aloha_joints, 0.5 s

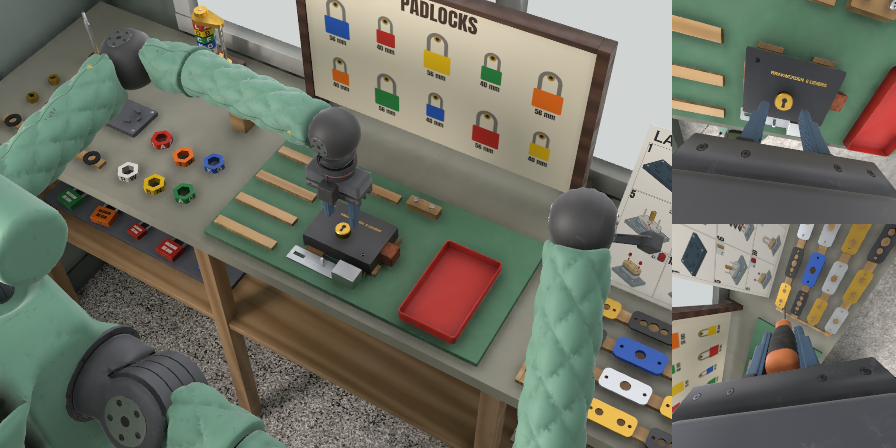R joints -33 85 69 110 90 -100 -108, 570 -697 281, 44 0 -90, -75 -55 -36, 29. L joints 95 6 -83 103 -84 96 -83, 592 -236 102, 0 0 -100, 0 -100 0, 42. Torso joints 457. Camera -283 -877 1361, 52 39 -76, 54 -84 -6
[1.652, 0.112, -1.444, 1.798, -1.469, 1.679, -1.441, 0.38, -0.579, 1.479, 1.200, 1.921, 1.574, -1.741, -1.887, 0.26, 0.457]

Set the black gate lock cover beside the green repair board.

[1.613, 0.115, -1.481, 1.811, -1.515, 1.647, -1.438, 0.38, -0.579, 1.479, 1.201, 1.921, 1.574, -1.741, -1.887, 0.01, 0.457]
